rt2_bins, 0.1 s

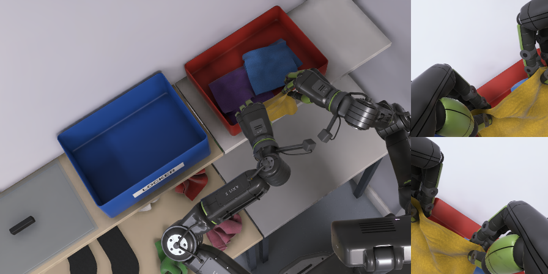R 508 -134 519, 57 23 -79, 79 14 60, 0, tips 15 37 125, 23 51 126, 4 54 125, -13 47 122, -27 49 109. L 512 -31 519, 55 -25 -80, -79 16 -60, 0, tips 16 -36 125, 22 -51 126, 3 -50 126, -13 -47 122, -27 -49 109. Base. Camera -19 321 1932, 36 -13 -92, -55 -83 -10

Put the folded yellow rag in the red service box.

0 130 128 127 128 128 128 255 128 128 128 128 128 128 128 128 128 128 128 128 128 128 128 130 128 127 128 128 128 255 128 128 128 128 128 128 128 128 128 128 128 128 128 128 128 128 128 128
